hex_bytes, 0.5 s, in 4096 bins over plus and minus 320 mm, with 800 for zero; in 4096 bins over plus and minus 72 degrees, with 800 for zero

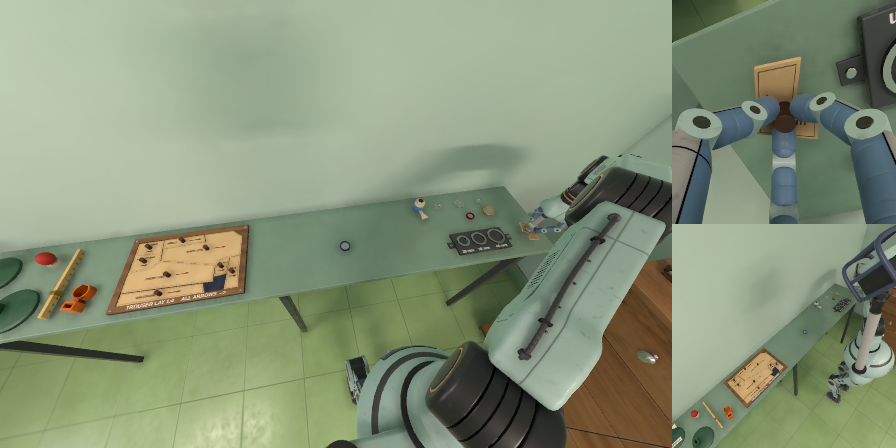R 699 654 442, 0 100 0, -76 0 65, 11, tips 0 -12 147, 12 7 147, -12 7 147. Base. Camera 713, 0 82 57, 100 0 0

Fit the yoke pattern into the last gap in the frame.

9F199D7647FC7F68AFFFF800800800800800800800800800800800800
